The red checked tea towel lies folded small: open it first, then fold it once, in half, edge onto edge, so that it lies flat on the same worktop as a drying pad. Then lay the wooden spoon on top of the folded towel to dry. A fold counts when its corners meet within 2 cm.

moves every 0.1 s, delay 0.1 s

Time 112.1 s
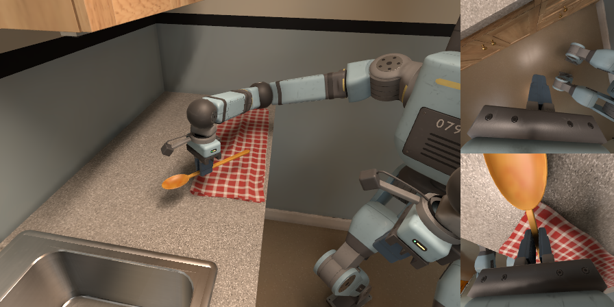C532 R483615409499600500433500574010e529590493 L565591322476594525571500570000e651555246

R527500550500473499500
R527502550501473499500e530473551
R526503549501474499500e533467550
R526506549500475499500
R526509549500477499500
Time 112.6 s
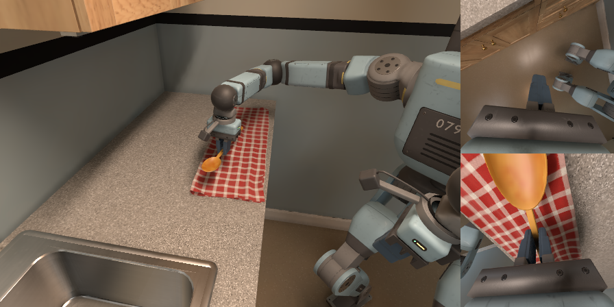C532 R498616440500600500404500528010e547572528 L565591322476594525571500570000e651555246

R525514547500484500500
R524521545500493500500
R519523535
R510522519
R504518508
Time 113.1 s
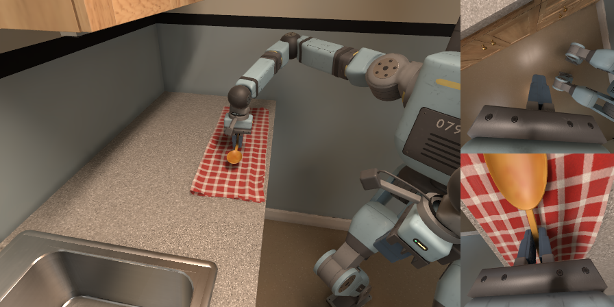C532 R508626461500600500401500514010e561555541 L565591322476594525571500570000e651555246

R501512503
R500507500
hold
hold
hold
R500500500500500500520
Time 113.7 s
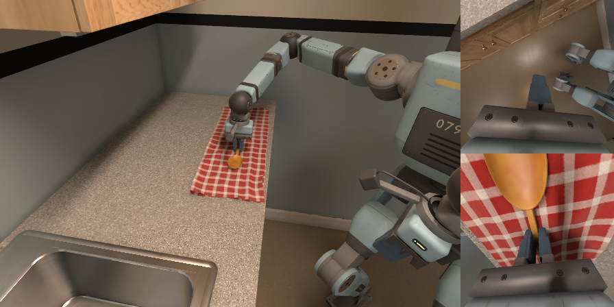C532 R508631462500600500401500514010e562554541 L565591322476594525571500570000e651555246

hold
hold
hold
hold
hold
